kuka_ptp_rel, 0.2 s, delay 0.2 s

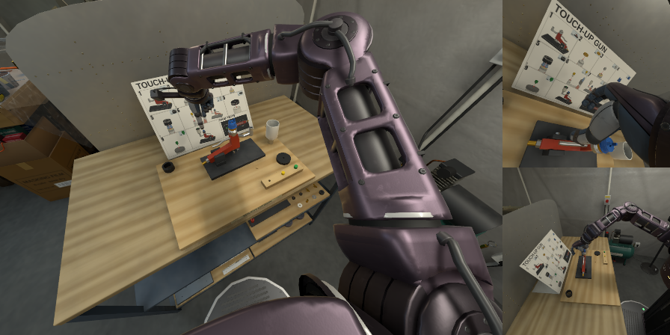R joints 115 15 -115 83 79 -66 80, 606 -16 1069, 0 0 -100, 99 -16 0, 48, tips 13 9 105, 20 69 105, 5 70 106, -8 33 56, -18 33 50. Torso joints 664. Base. Camera 125 -25 1380, 61 -20 -77, -31 -95 0

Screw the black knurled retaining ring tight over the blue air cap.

PTP_REL {A1 -4.48, A2 -4.95, A3 0.62, A4 -5.08, A5 -1.94, A6 2.71, A7 -1.85}
GRIP(48.3)
